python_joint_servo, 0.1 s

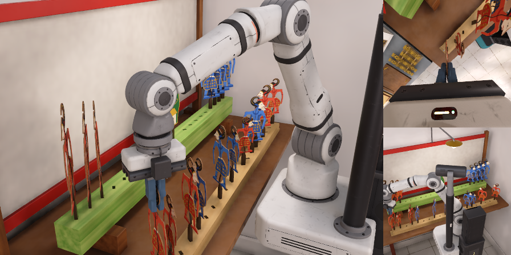R joints -68 26 85 0 70 105, 267 525 1043, -1 -1 -100, -60 -80 1, 4. Torso joints 447. Base. Camera -90 1073 1468, 42 -82 -38, -89 -46 0
arm.servo_j([-1.194, 0.447, 1.485, 0.003, 1.218, 1.835])
arm.gripper.move(0.004)
torso.move(0.447)
base.move(0.000, 0.000, 0.000)

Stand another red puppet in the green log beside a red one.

arm.gripper.move(0.000)
